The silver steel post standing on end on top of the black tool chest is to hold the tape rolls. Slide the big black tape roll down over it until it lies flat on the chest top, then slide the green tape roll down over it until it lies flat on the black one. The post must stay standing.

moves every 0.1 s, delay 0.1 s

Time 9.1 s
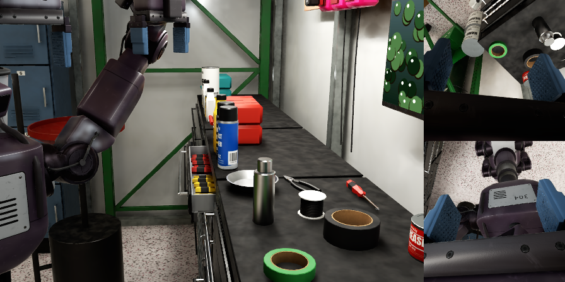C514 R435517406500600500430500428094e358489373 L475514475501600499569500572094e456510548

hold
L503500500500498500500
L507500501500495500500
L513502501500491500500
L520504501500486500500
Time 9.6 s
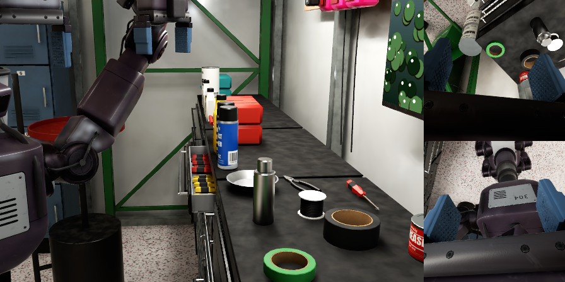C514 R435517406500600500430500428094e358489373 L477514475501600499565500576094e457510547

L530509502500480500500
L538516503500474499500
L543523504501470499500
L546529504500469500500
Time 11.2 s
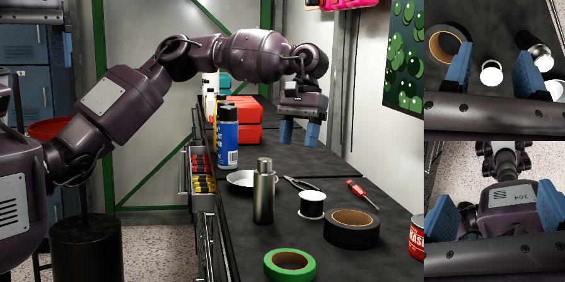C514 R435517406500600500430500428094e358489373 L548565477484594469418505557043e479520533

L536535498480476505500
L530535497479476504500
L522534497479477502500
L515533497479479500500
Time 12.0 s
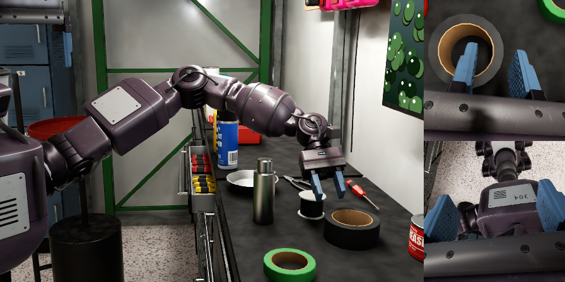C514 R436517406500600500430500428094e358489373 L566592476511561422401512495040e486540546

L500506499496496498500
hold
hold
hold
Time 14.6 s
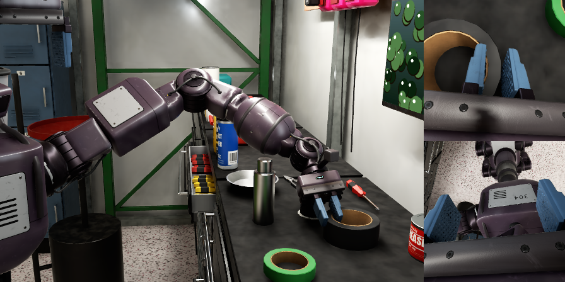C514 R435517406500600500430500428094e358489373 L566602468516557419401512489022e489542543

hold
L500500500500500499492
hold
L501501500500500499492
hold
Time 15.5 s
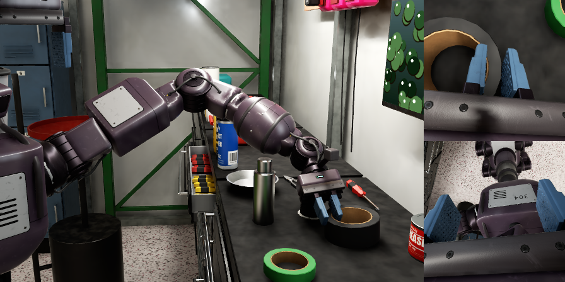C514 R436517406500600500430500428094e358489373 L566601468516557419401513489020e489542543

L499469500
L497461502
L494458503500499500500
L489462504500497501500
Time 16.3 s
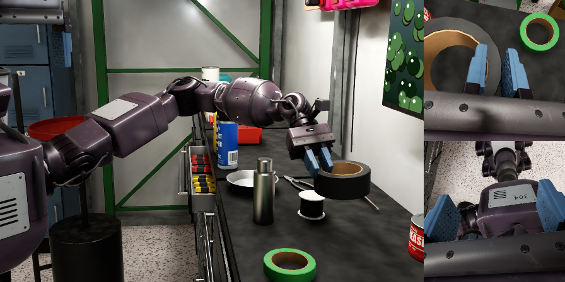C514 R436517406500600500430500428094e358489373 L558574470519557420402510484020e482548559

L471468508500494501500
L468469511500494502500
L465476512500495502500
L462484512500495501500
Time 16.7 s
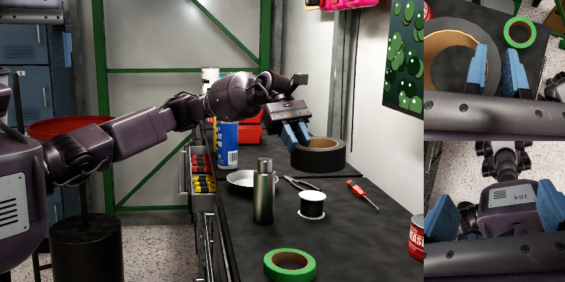C514 R435517406500600500430500428094e358489373 L545560475526558423404508474020e478563568

L460492513500496501500e486525517
L459498514500497502500e484524517
L462502513500497501500e484522515
L467503511500498501500
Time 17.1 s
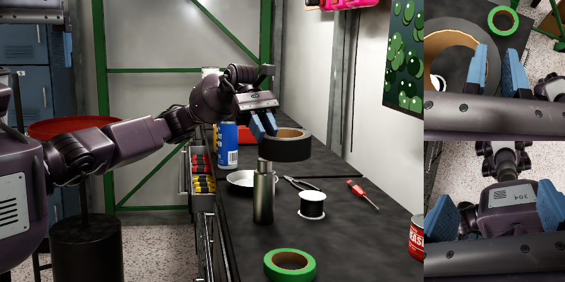C514 R435517406500600500430500428094e358489373 L529558482530559425406506467020e472574575

L475503507500499501500
L483502504
L491501502501500500500
hold
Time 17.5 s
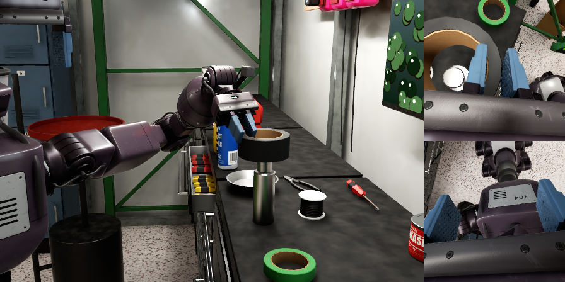C514 R436517406500600500430500428094e358489373 L519559485532559426407505464020e468581579

hold
hold
L499499500
L499500501
L500501502
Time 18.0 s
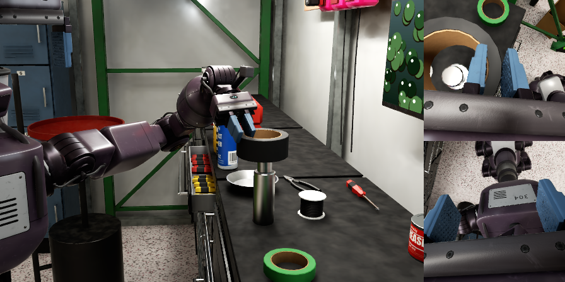C514 R436517406500600500430500428094e358489373 L519559485532559426407505464020e468581580

L501504504
L501508507
L501513509
L500519509
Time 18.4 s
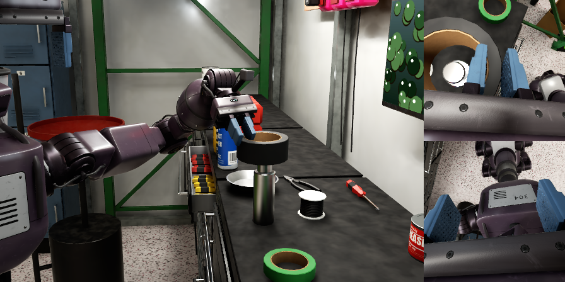C514 R436517406500600500430500428094e358489373 L519562487532559426407505464020e466583580

L500526507
L500532504e486515507
L499535502
L498536502
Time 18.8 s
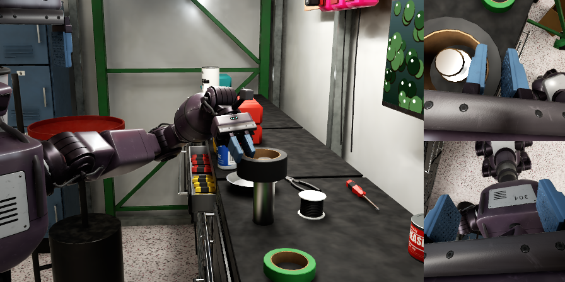C514 R436517406500600500430500428094e358489373 L520574490532559426407505464020e461590583

L499536502
L500535501
L499534500
L499531501
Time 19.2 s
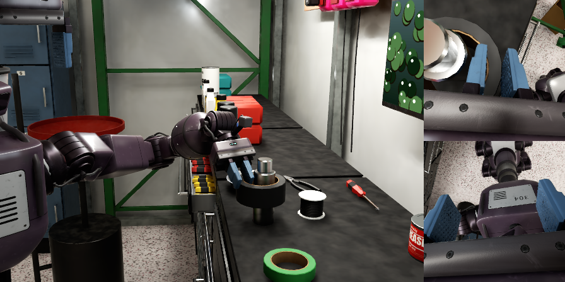C514 R436517406500600500430500428094e358489373 L519590490532559426407505464020e456598585

L499527501
L499520501e493506502
L500513500e496502502
L500507500
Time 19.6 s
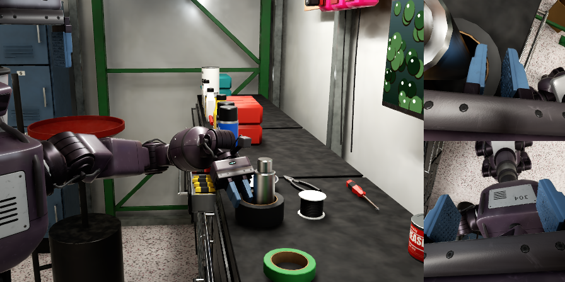C514 R436517406500600500430500428094e358489373 L519601490532559426407505464020e452603585

L500503500
hold
hold
hold
L500500500
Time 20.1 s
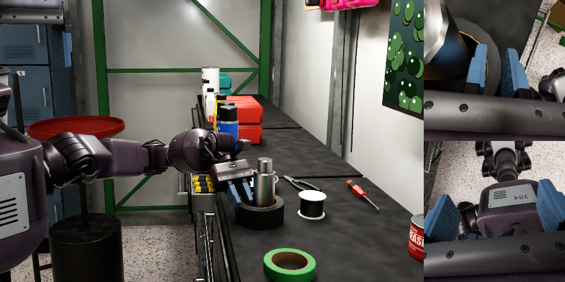C514 R435517406500600500430500428094e358489373 L519602490532559426407505464020e451603586

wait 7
L500500500500500500510
L500500500500500500507
hold
hold
hold
hold
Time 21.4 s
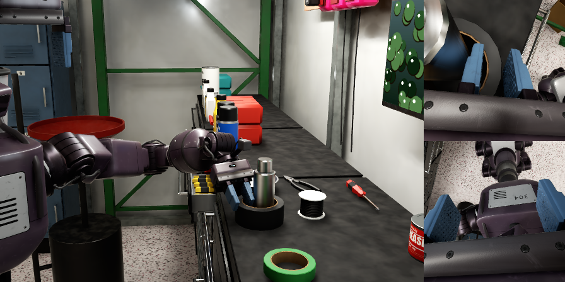C514 R435517406500600500430500428094e358489373 L519602490532559426407505464027e451603586

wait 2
L500499501
L499497501
L498494499500499500500
L498490495500497499500
L497488488501494499500
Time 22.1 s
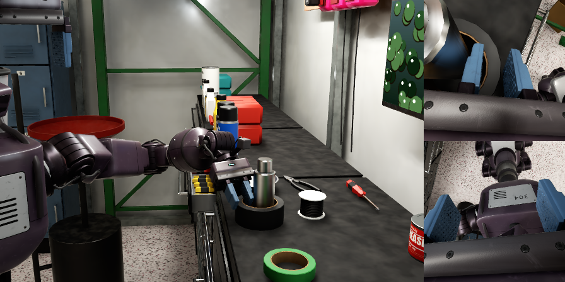C514 R436517406500600500430500428094e358489373 L519601490532559426407505464027e451603586

L496489479501491498507
L497492469501488497500
L499495462501487497500
L502497457501488497500
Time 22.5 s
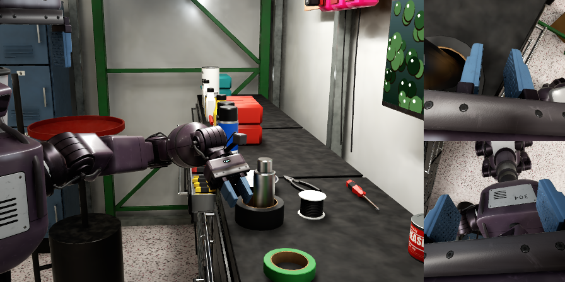C514 R435517406500600500430500428094e358489373 L518596481543559432413508452034e458596584

L505499455501489498500
L507501457501491499500
L508502460500493499500
L508501469500495499500e524443470
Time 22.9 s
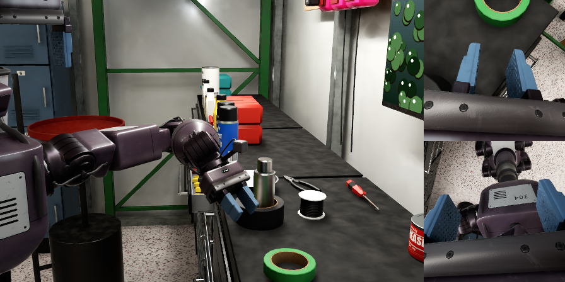C514 R436517406500600500430500428094e358489373 L520596462555558440422511439034e476579573

L506500481500497499500e512453479
L504500489500498499500e505460483
L503500491500498499500e499445478
L503500491e493429469
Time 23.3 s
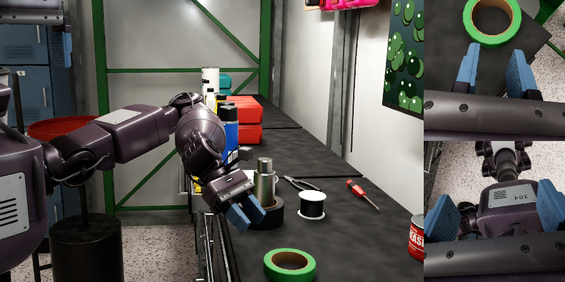C514 R435517406500600500430500428094e358489373 L522596451559557443425512435034e483558562

L503500491501499500500e493441468
L504498491500498500500e496463473
L502502490e500476475
L502502489500499500500e501481477
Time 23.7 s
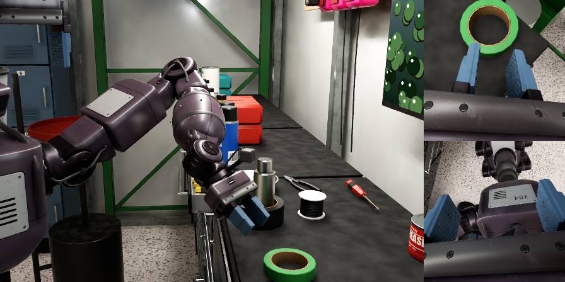C514 R435517406500600500430500428094e358489373 L523596447561557445427513433034e480534550

L503501485501498500500e502482473
L505500476501497499500e505480461
L506502471500496499500e508485457
L504502476e508494469
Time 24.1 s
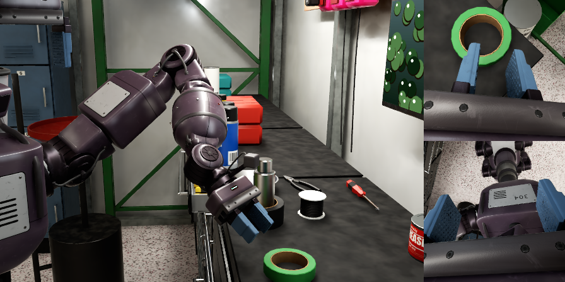C514 R435517406500600500430500428094e358489373 L525596440563557447429514431034e482525536

L502502485500499500500e505499483
Le502500493
hold
L500499500
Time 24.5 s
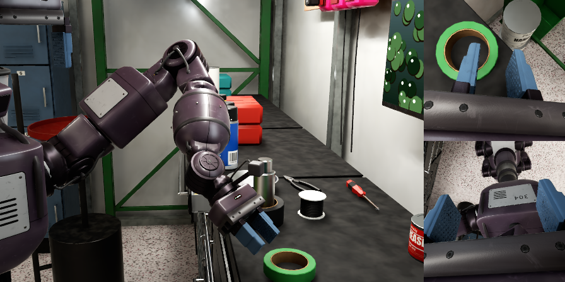C514 R436517406500600500430500428094e358489373 L526597433564557449431514429034e484523527

hold
L501501499500500500497
L503503497e504504497
L507507494e507507494
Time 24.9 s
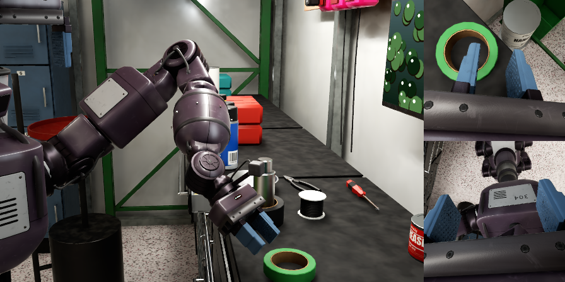C514 R435517406500600500430500428094e358489373 L526597432564557448431514429032e484523527

L511513491500500500497e509508488
L513516489e510509484
L511516490500500500497
L507513494
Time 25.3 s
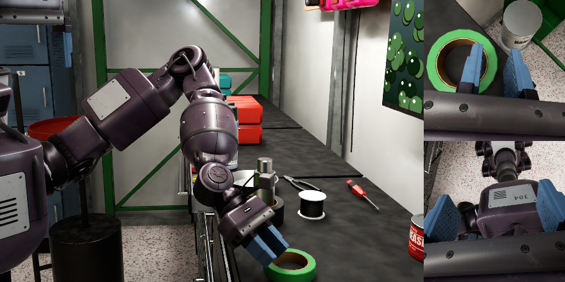C514 R436517406500600500430500428094e358489373 L531603428564557449431514429025e488527522

L503509497
L502505499
hold
hold
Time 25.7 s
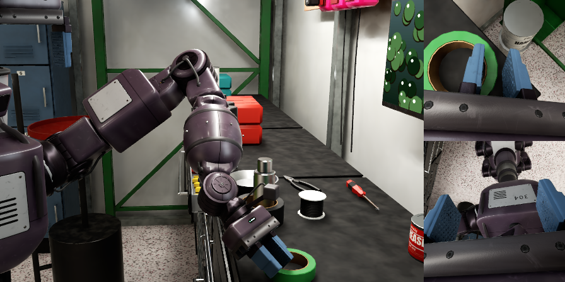C514 R435517406500600500430500428094e358489373 L533606427564557449431514429025e490529518

L499500500500500500497
hold
hold
hold
hold
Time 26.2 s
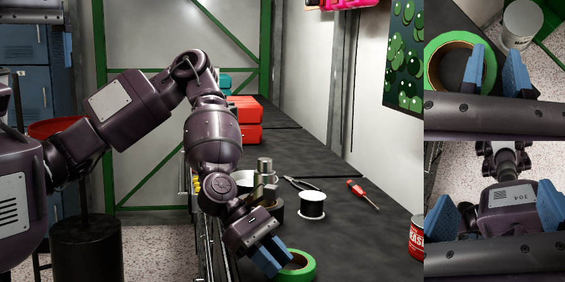C514 R435517406500600500430500428094e358489373 L533606427564557449431514429025e490529518

L500500500500500500497
hold
L500500500500500500497
hold
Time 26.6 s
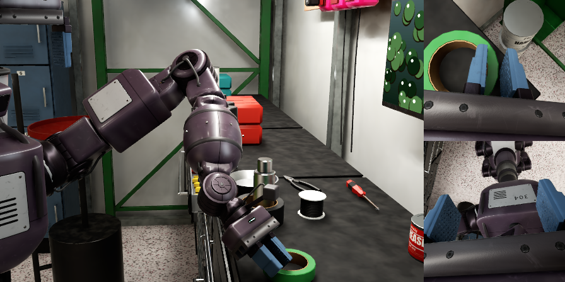C514 R435517406500600500430500428094e358489373 L533606427564557449431514429019e490529518

L500500500500500500497
hold
L500500500500500500497
hold
L500500500500500500497
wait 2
L500496500
L500491502
L499483506500501500500
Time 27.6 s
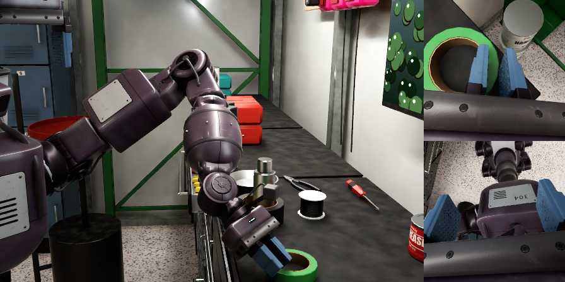C514 R436517406500600500430500428094e358489373 L533606427564557449431514429017e490528518

L498475513500502500500e493500530
L497467521500504500500e489503545
L496462528501505500500e486509554
L495460531501506500500e487523561
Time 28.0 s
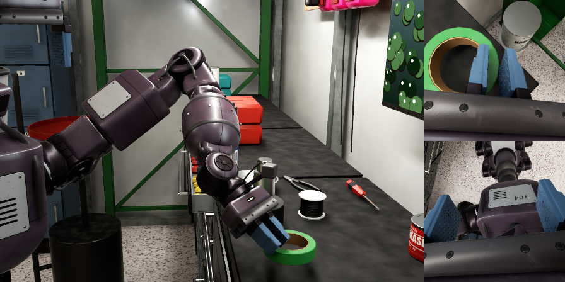C514 R436517406500600500430500428094e358489373 L532596433562557447429514431017e486528531

L494460533500506500500e490542564
L495460534500506500500e494559558
L494461533501507500500
L494464533501507500500
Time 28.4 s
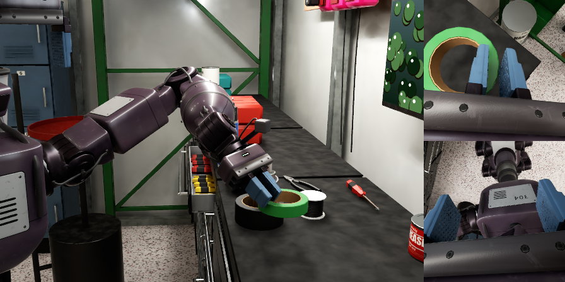C514 R435517406500600500430500428094e358489373 L529578447558557442423514438017e482545557

L493466534500507500500
L493474538500506500500
L494483541501506500500
L494493542501506500500e487542516
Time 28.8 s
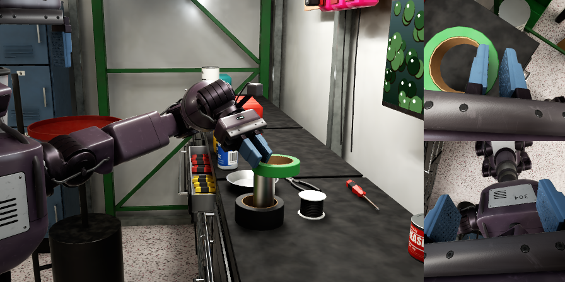C514 R435517406500600500430500428094e358489373 L526564463551558436417514446017e480570569

L493499542501506500500e483539516
L493502540501505500500
L495503535501504500500
L497501524500503500500
